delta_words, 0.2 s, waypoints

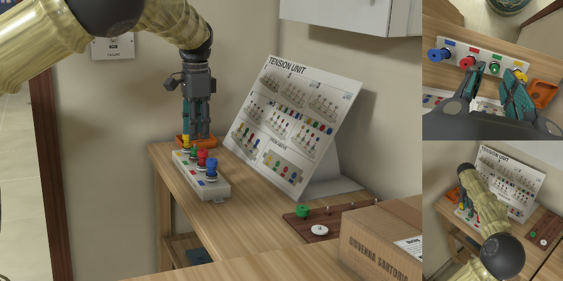R -36 365 1132, 1 100 0, -32 0 95, 39. Camera 443, 0 33 94, 100 0 0

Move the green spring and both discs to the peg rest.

R left 3 down 11 away 4 tipaway 0
